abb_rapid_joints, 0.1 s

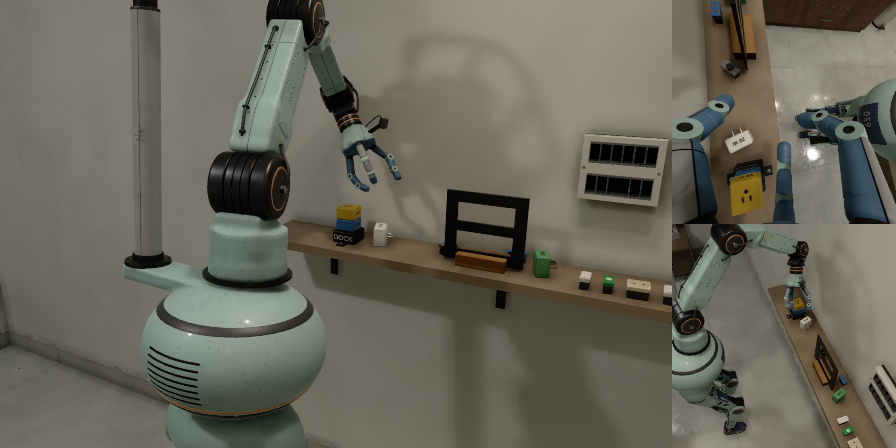R joints -14 27 93 -31 79 -121, 444 -13 191, -23 -56 -80, -86 50 -10, 66, tips 0 -69 147, 23 14 146, -23 14 147. Torso joints 291. Base. Camera -827 -667 533, 82 49 -30, 51 -86 -1
MoveAbsJ [-14.1,27.0,93.3,-31.1,79.5,-120.7], vmax, fine, tool0;
g_MoveTo 65.9;
Set_thumb [0.0,-69.1,146.8];
Set_index [23.1,13.5,146.3];
Set_middle [-23.3,13.7,146.7];
Set_torso [291.3];
Set_base [0.0,0.0,0.0];

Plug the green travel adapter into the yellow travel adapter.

MoveAbsJ [-6.6,24.7,93.7,-29.0,78.3,-122.2], vmax, fine, tool0;
g_MoveTo 66.1;
Set_thumb [0.0,-69.8,146.1];
Set_index [23.0,13.3,146.3];
Set_middle [-23.2,14.2,146.6];
Set_base [0.1,0.1,0.0];
